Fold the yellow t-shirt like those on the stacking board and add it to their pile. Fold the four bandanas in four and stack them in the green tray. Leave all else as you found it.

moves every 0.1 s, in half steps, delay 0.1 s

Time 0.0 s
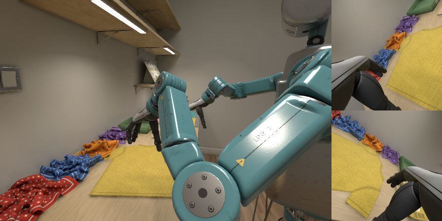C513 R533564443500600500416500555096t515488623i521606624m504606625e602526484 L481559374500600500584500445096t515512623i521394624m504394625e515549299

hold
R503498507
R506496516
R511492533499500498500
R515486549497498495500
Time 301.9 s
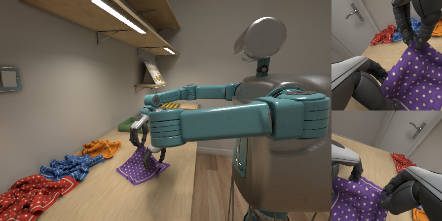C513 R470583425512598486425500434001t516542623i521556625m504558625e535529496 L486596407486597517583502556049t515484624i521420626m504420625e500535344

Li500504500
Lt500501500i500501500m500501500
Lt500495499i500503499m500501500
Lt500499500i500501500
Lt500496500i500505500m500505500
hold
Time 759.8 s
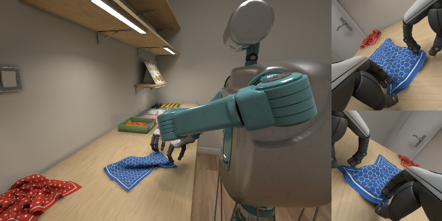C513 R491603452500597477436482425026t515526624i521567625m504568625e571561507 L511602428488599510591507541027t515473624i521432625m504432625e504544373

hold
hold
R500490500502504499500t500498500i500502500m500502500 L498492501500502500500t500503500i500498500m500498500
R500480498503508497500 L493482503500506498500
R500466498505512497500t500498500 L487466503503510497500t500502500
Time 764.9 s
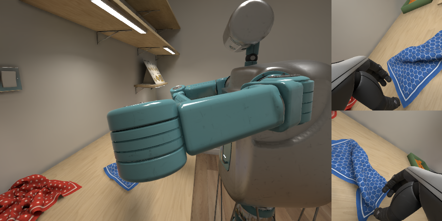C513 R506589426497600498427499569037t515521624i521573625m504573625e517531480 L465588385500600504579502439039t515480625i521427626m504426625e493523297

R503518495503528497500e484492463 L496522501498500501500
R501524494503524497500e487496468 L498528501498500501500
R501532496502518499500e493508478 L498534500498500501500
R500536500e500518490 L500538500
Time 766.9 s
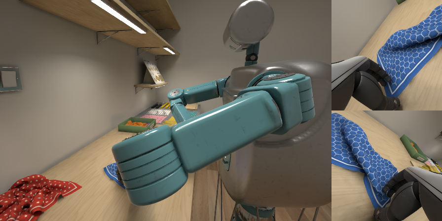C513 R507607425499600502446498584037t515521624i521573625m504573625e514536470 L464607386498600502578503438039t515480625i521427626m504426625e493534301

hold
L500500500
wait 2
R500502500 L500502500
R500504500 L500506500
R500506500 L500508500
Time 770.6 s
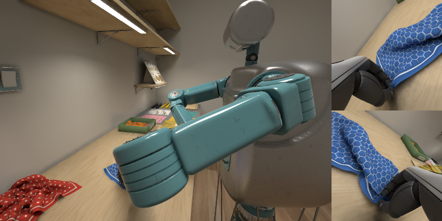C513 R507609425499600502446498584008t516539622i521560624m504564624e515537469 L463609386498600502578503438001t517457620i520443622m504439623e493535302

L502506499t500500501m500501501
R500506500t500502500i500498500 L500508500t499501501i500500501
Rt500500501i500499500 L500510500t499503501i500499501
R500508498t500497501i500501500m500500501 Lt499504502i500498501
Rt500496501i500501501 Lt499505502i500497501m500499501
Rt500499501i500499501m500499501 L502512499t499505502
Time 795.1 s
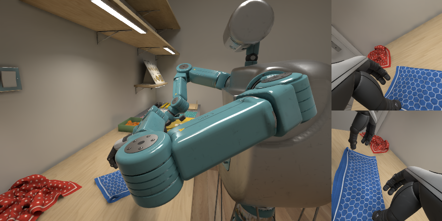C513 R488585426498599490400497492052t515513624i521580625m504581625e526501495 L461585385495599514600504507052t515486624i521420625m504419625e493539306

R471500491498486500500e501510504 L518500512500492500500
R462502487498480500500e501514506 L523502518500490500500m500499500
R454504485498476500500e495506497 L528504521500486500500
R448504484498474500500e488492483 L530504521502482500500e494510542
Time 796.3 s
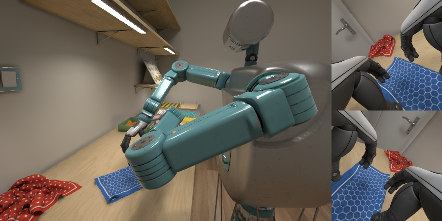C513 R464589418507599485418497443059t515510624i521584625m504584625e518499483 L475588395490599513592504538059t515490624i521416625m504416625e492548327

R481506495498480501500 L509510506502488500500e498494518
R485514501499476498500 L507512506500486500500e493484521
R491520502499474498500 L505518505500484500500e491480522
R496528499498476500500 L503528503500486500500e491482519
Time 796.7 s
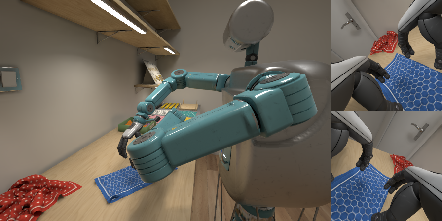C513 R461591417509599486428496431059t515510624i521584625m504584625e518509486 L477591397489599513588504547059t515490624i521416625m504416625e491547331

R498538500498484501500 L502538500500492500500e497494514
R500548500 L500546500500496500500e503508505
R500552500500498500500 L500550500e508518502
R500548498 L502548499e510518500
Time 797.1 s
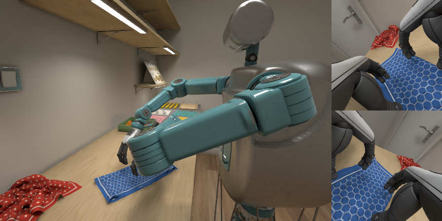C513 R461599417510598485435495424059t515510624i521584625m504584625e518522487 L477599397488599512585504552059t515490624i521416625m504416625e491545334

R500540500 L500540498
R500528500 L500530500
R500520500 L500518500
L500508500
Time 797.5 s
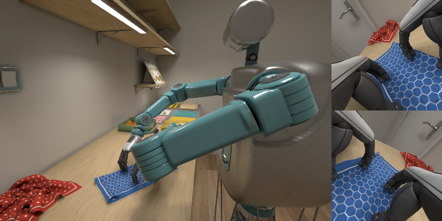C513 R461607417510598485435496424059t515510624i521584625m504584625e519528485 L477607397488599512585504552059t515490624i521416625m504416625e492549334

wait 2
L500500500
hold
R500504500 L500504500
R500508498 L500506502
R500510498 L500508502
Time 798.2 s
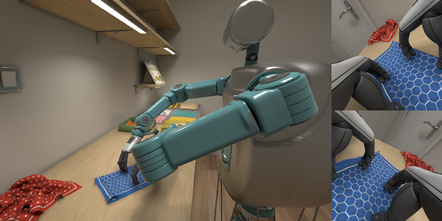C513 R461608417510598485435496424059t515510624i521584625m504584625e519529484 L477607397488599512585504552059t515490624i521416625m504416625e493549334

hold
R502510500t501501500 Lt501500500
Rt501503500i500499500 L498508500t501499500
Rt501507500i500496500m500498500 Lt501494500i500504500m500502500
Rt501512500i500493500m500496500 Lt501489500i500507500m500504500
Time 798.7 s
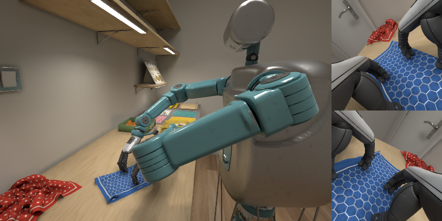C513 R460608417510598486435496424060t515509624i521584625m504584625e518529484 L477608397488599513585503552059t514490624i521416625m504416625e493550334

Rt501515499i500492499m500495499 Lt502486499i500508499m500505499
Rt501518498i500491499m500493499 Lt501483498i500509499m500506499
Ri500493499m500494499 Li500507499m500506499
Rt499507499m500494500 Lt500494500m500505500
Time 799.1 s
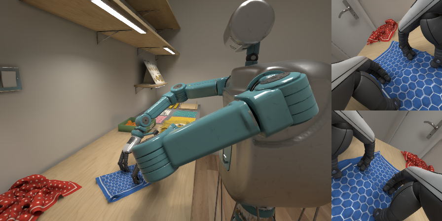C513 R461608417510598486435496424045t516519624i521576625m504580625e518529484 L477608397488599513585503552045t515481624i521424625m504420625e493550334

Rt499500500i500498500 Lt500500501m500504500
R501508502t499497501i500500501 L502506500t500503501i500500501m500503501
R501510502m500498501 L502508500500500500500m500503501
Rt499496502m500498501 Lt499504501
Rt499496501
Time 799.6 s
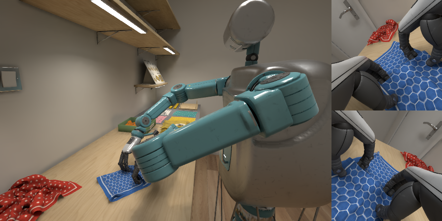C513 R460608416509598485435495424031t516527623i521571625m504574624e518530484 L477608397487598512585505552031t516473623i521428625m504426625e493550334

R503512503
R503512503t499495501i500502500m500500501 Lt499505501i500499500m500501500
Rt499492501i500503500m500501500 Lt499507501i500497500m500499500
Rt499491501i500504500m500502500 Lt499509501i500496500m500498500
Rt499491501m500503500 L502508500t499510501
Rt499490501 Lt499510501
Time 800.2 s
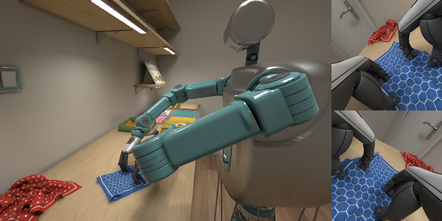C513 R460608416509598485435495424035t516525623i521575625m504574625e518530484 L477608397487598512585505552035t516475623i521425625m504425625e493550334

Rt499489501m500502501 Lt499510501m500498501
R503510503t498489501 Lt499510501
Rt499495501 Lt499504501m500499500
Rt499503500i500497500m500499500 Lt500497500i500503500m500501500
Rt500510499i500494499m500498499 Lt500491499i500506499m500503499
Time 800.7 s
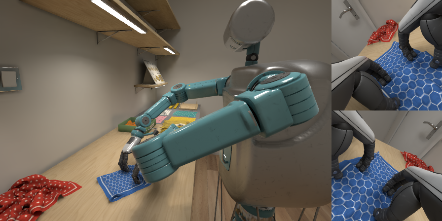C513 R460608416510598485435495424042t516519624i521576625m504576625e518530484 L477608397487598513585504552041t516480624i521425625m504424625e493550334

Rt500514498i500491499m500496499 Lt500488498i500508499m500504499
Rt501518496i500490498m500494499 Lt500485497i500509498m500505499
Rt500516496i499491498m500494499 Lt500486497i500509498m500506499
R501508502i499493498m500494499 Lt501487497i500508498m500507499
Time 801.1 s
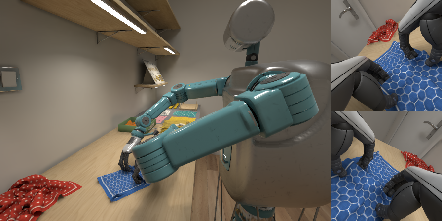C513 R460608416510598485435495424023t516532622i521567624m504573624e518530484 L477608397488598513585504552025t516470622i521432624m504427624e493550334

Rt500504499i500496499m500495500 L502508500t501493498m500506500
R501508502t500498502i500500501m500497501 Lt500499500i500502500
R501510502t499494503i500502502 Lt499504502i500499501m500502501
Rt499493503i500503502m500500502 L503508503t499507503i500497502m500500502
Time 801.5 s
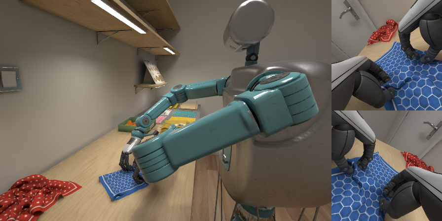C513 R460608416509598485435495424010t516540621i521561623m505567623e518530484 L477608397487598512585505552008t517460620i521440623m505434623e493550334

Lt499507503i500496502
R503512505
Rt499495501i500502500 L502510500t499506502
Rt499493502m499500502 L502510500t499507502
Rt499492502i500502501 Lt499507502i500499501
Rt499495502i500499501m499499502 L502508500t499505501i500501500m499501501
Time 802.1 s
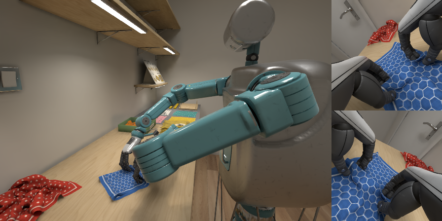C513 R460608416509598485435494424016t516535623i521565625m505566624e519530484 L477608397487598512585505552015t516465623i521436625m505434624e493550334

R503514505t500500501i500499500m500501501 Lt500501501m500499501
Rt501508498i500493498m500498500 Lt500494499i500506498m500501500
R503512505t501513496i500491497m500496499 Lt501489497i500508498m500503500
R503512505t501515495i500490497m500495499 L502510500t501485495i500510497m500505499
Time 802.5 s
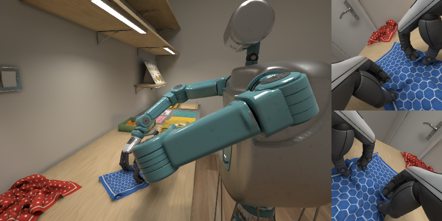C513 R460608416509598485435494424012t516537623i521562624m504565624e518530484 L477608397487598512585505552012t516464623i521439624m505434624e493550334

Rt501512495i500492497m500495499 Lt501485494i499510497m500506499
Rt501508497i500494498 Lt501490496i499507497
Rt500507498 Lt501493497i499506498
Rt500506499i500495499 Lt501495498
Rt500504499i500496499m500499501 Lt500497499i500504499m500500501
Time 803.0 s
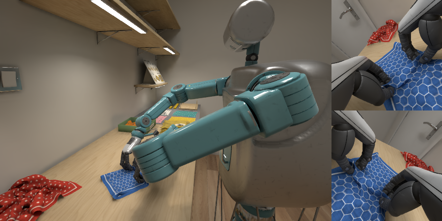C513 R460608416509598485435495424002t517543621i521559624m504560623e519530484 L477608397487598512585505552001t516457621i520442624m505439623e493550334

Rt500502499i500496499m500500501 Lt500499500i500503499
Rt499500500i500497499 Lt500500501i500502500
Rt500503499i499495499m500499501 Lt500497499i500504499
R501512502
Rt500504499 Lt500496499i500505499m500501501
hold
Rt500505499i500495498m500499501 L502510500
Lt500495498m499502500
Rt500505498i500494498 Li500505498
Rt500505498
hold
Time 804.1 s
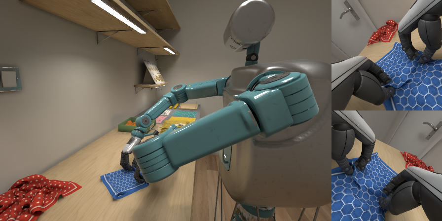C513 R460608416509598485435494424001t517543622i521559625m505559623e519530484 L477608397487598512585505552001t516457622i521443624m504440623e493550334

hold
R503508505 L504506501
R503504505 L504502501
R503498503 L502494500
R503490503 L502486500
R501480502t500506498 L500478500
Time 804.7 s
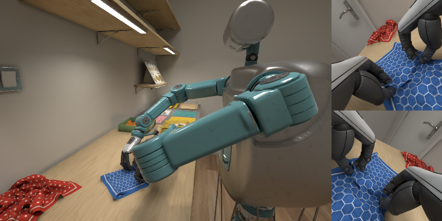C513 R461608416510598485435495424001t517543622i521558624m505559624e519530484 L477608397488598512585504552001t516457622i521443624m504440624e493550334

R500474500m500498499 L500474500
R500472500 L500472500
R500472500 L500472500
R500472500 L500474500
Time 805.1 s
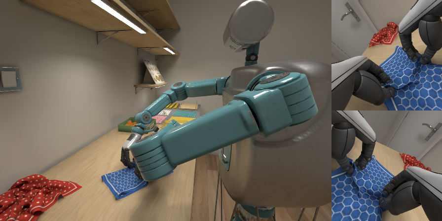C513 R461603416510598485435495424000t516543622i521558624m505559624e519526485 L477603397488598512585504552001t516457622i521443624m504440624e492548334

R500472500 L500474500
R500472500 L500472500e489478502
R500474500 L500472500e487472503
R500476500 L500476500e489472504
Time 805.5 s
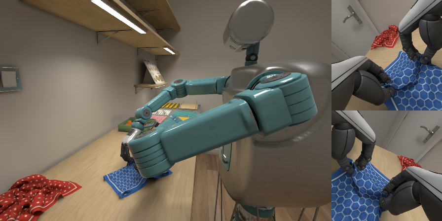C513 R461597416510598486435496424000t516543622i521558624m505559624e519522487 L477597397488598512585504552001t516457622i521443624m504440624e491545334

R500480500 L500480500e491476502
R498484500 L500486500e491478502
R500492500 L500490500e493480503
R500496500
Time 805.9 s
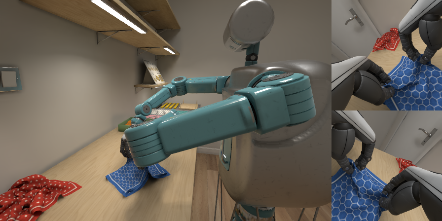C513 R461593416510598486435495424000t516543622i521558624m505559624e519519488 L477592397488598512585504552001t516457622i521443624m504440624e489540334

hold
hold
R500502500
hold
hold
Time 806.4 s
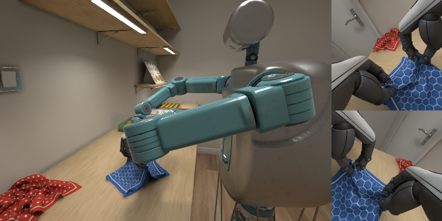C513 R461592416510598485435496424000t516543622i521558624m505559624e519519488 L477592397488598512585504552001t516457622i521443624m504440624e488538335

R500494500 L500494500e496490501
R500486502 L500486498e493480503
R500476502 L502476499e491466504
R500466502i500494498 L502468499e488456505
R500458502e503470505 L500458500e488448505
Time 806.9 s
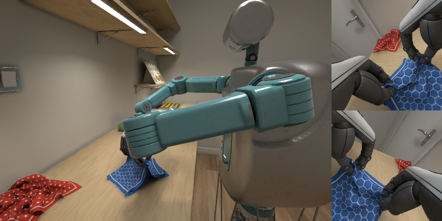C513 R461590417510598485435496424000t516543622i521558624m505559624e519517488 L477589397488598512585504552001t516457622i521443624m504440624e487535335

R500452502500498500500e503466505 L500452498e491444504
R498448501 L500448498e493440504
R498448501 L502450499e495438505
R497448503500504502500 L500450500500502502500e497436505
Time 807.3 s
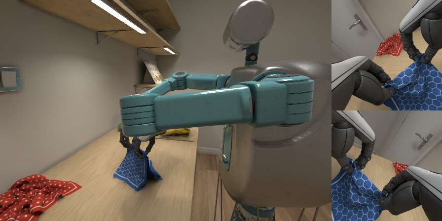C513 R461580417510598485435495424000t517543622i521558624m505559624e520511489 L477580397487598512585504552001t516457622i521443624m504441624e485523336

R495448505499508504500 L498450500497506503500e498434500
R492450508497514505500 L490450500497514505500e501432494
R487452509494518507500 L482454500496520507500e505432489
R483458512494520507500 L473458500496520507500e508436485
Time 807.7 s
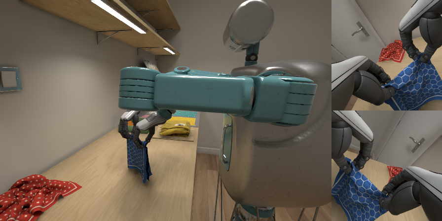C513 R460571417508598484433494426000t517543622i521558624m505559624e522504491 L477570397486598512587506549001t516457622i521442624m504441624e485509336

R480462516494520507500 L467462500494520507500e507448479
R478466515496518507500 L461466501495518505500
R476470515497518505500 L458470502497518505500
R476476515497516505500 L460474503499516506500
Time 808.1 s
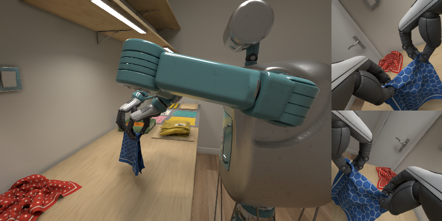C513 R456561419500598480423487438000t517543622i521558624m505559624e524497492 L470561397483598511593513535001t516457622i521442624m504441624e486499332

R481480512497512505500 L467480502499512506500
R487486511497508503500 L475486500497508503500
R490492508500506502500 L482490500497506503500
R493496504 L490496500500504502500
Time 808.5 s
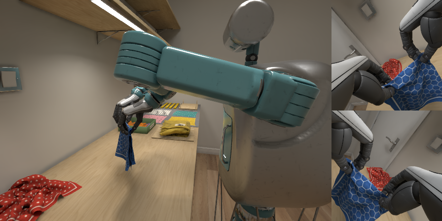C513 R452557422495597477418483445000t517543622i521558625m505559624e525493492 L463557398481597511595516526001t516457622i521442624m504441624e486497329

R498498501500502500500
L499500498
hold
hold
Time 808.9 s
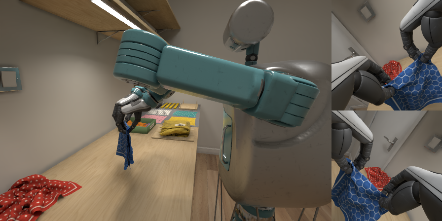C513 R451556422494597477417483447000t517543622i521558625m505559624e526493492 L462556398480597511595517524001t516457622i521442624m504441624e486496328

hold
hold
hold
hold
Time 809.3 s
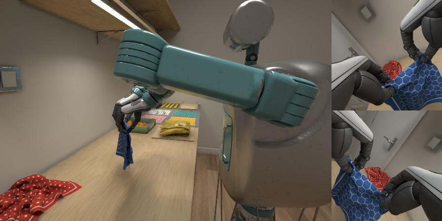C513 R451556422494597477417483447000t517543622i521558625m505559624e526493492 L462556398480597511595517524001t516457622i521442624m504441624e487496328

hold
hold
hold
hold
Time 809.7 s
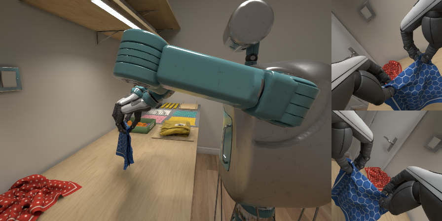C513 R451556422494597477417483447000t517543622i521558625m505559624e526493492 L462556398480597511595517524001t516457622i521442624m504441624e487496328

hold
hold
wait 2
R499500504500502502500 L498500500500502502500
R499498504500506502500 L494496501500506502500
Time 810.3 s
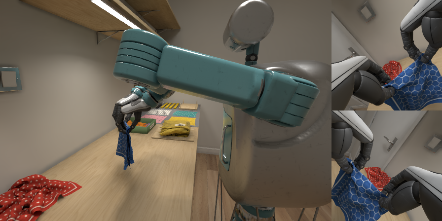C513 R451556422494597477417483447000t517543622i521558625m505559624e526493492 L462556398480597511595517524001t516457622i521442624m504441624e487496328

R499494506501510502500 L489492502499510504500
R499488506501514504500e506470491 L485490501499512504500
R499486506499516504500e509474496 L483488502501516504500
R500486508499520504500e510484502 L480484506501520506500
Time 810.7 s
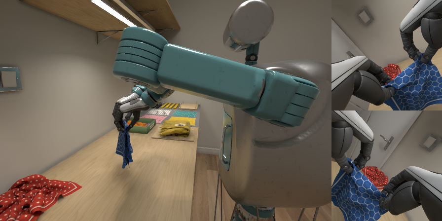C513 R451554423491597478414481452000t517543622i521558625m505559624e527488491 L460555398479597512596519518001t516457622i521442624m504441624e487496326

R498484508499520506500e508496508 L478482505501522506500
R499482506499522506500e507504512 L476482505501522506500
R499482506499522506500 L476482505501522506500
R499482506501522506500 L478482507500522508500e505490481
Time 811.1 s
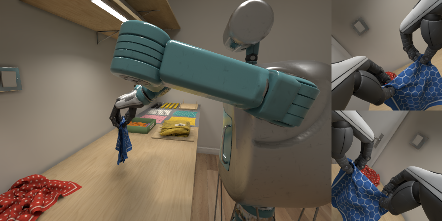C513 R450551425484596479409477465000t516543622i521558624m505559624e528486492 L456551399477596516597523504001t516457622i521443624m504441624e488495321

R498482508501520506500 L478482507500520508500
R498482508499520506500 L480482506499520506500
R498482508499522506500 L478482505501520506500
R499482506499522506500 L478482505501522506500
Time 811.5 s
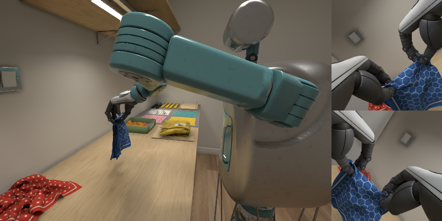C513 R450548426478596481406474477000t516543622i521558624m505559624e529488494 L452548401475595518596527491001t516457622i521443624m504441624e489493317

R499482506499520506500 L478482505501522506500
R499484506501520506500 L478482505501520506500
R499486506501518506500 L480484506501518506500
R499488504499516504500 L485486505501516504500
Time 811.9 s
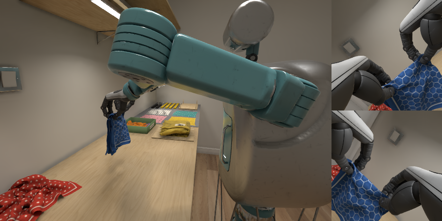C513 R449544428470594485405469494000t516543622i521558624m505559624e529488494 L446544402474594523591532475001t516457622i521443624m504441624e490494313

R499490504500512502500 L489490504500512502500
R500494502500508502500 L491494502500508502500
R500496502
hold
